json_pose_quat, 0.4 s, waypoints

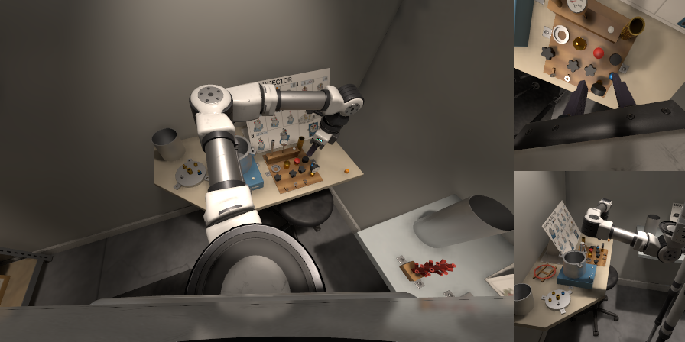R 687 -224 128, 9 15 -98, 82 -58 -1, 42. Base. Head -1 55. Camera 242 -1 622, 57 -1 -82, -2 -100 0
{"arm": {"position": [0.687, -0.224, 0.128], "rotation": [0.044, -0.884, -0.459, -0.076], "gripper": 0.042}, "base": [0.000, 0.000, 0.000], "head": [-0.017, 0.959]}

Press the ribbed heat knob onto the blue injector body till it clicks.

{"arm": {"position": [0.731, -0.235, 0.051], "rotation": [0.051, -0.816, -0.572, -0.070]}, "head": [-0.018, 0.959]}
